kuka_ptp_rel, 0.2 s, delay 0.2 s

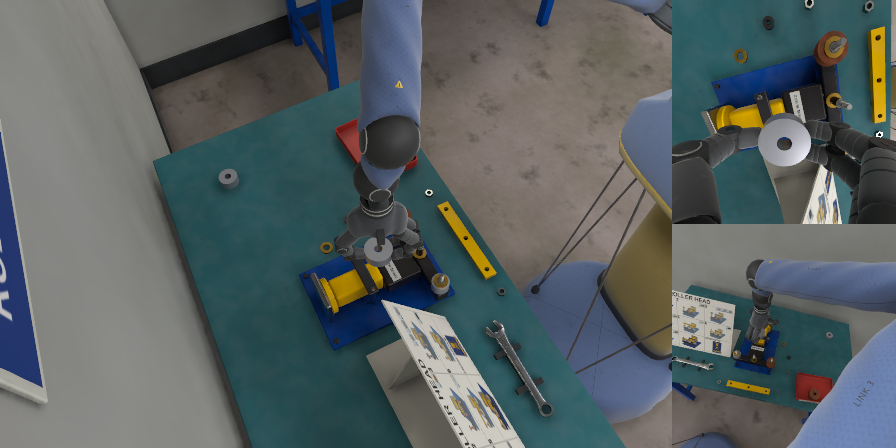R joints 117 30 -125 111 -63 13 1, 722 -144 162, 1 0 -100, -97 24 -1, 46, tips 0 -36 161, 15 32 160, -15 33 160. Torso joints 750. Base. Camera 909 352 1182, -11 -50 -86, -93 35 -8

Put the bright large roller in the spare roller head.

PTP_REL {A1 0.45, A2 1.26, A3 -0.62, A4 4.79, A5 0.95, A6 -2.25, A7 -3.25}
GRIP(30.8)
